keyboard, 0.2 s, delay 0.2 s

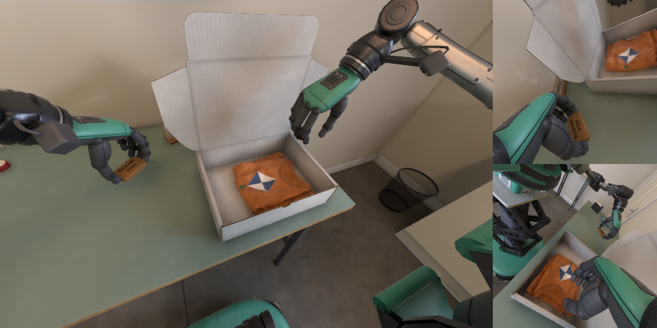R 176 242 328, 8 100 3, -92 9 -37, 32, tips 15 23 124, 21 70 125, 4 70 125, -13 71 122, -28 72 109. L -225 296 252, 0 100 0, -39 0 -92, 55, tips 15 -11 125, 21 -81 126, 4 -81 125, -13 -75 122, -28 -77 109. Base. Head -22 36. Camera 423, 6 73 68, 100 -8 0

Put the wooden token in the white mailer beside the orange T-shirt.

R> x1 L> d25 s2 q3 j1 x15
